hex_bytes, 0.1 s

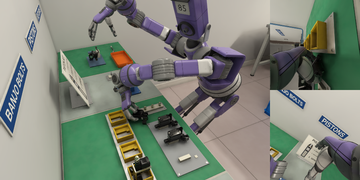R -173 309 891, 0 100 0, -94 0 -34, 96, tips 15 -12 123, 21 106 124, 4 106 125, -13 107 122. L -17 669 679, 67 72 -21, 29 1 96, 47, tips 15 -15 124, 24 -75 125, 6 -78 125, -10 -40 62. Base. Camera 1491, -2 59 80, 100 4 0

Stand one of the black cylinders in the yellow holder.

800800800800800800000800800800800800800800800800800800800800800800800800800A998008008008008008007F880E80B8007FF7E9800800800
